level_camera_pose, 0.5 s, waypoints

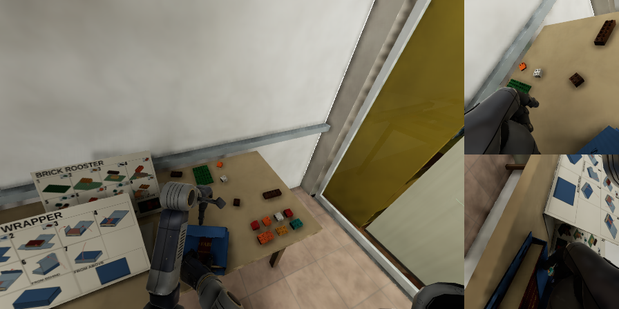R -121 638 213, 4 62 78, -100 -1 6, 46, tips 11 6 124, 13 89 125, 7 44 73, -10 40 65, -21 39 58. L -101 535 350, -1 100 -3, -20 -3 -98, 72, tips 15 13 123, 15 -106 124, 6 -44 75, -10 -40 66, -21 -39 60. Base. Camera 1443, 0 61 79, 100 0 0
R470660303504562578400499506046t500500500i500500500m500500500r500500500l500500500 L475634337499600497480497402072t500500500i500500500m500500500r500500500l500500500 B500500500

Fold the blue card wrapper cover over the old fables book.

R470657293506548588400500507048t504498500i502502500r500500499 L474644324499600498480498402074t500501500r501500500l500499501
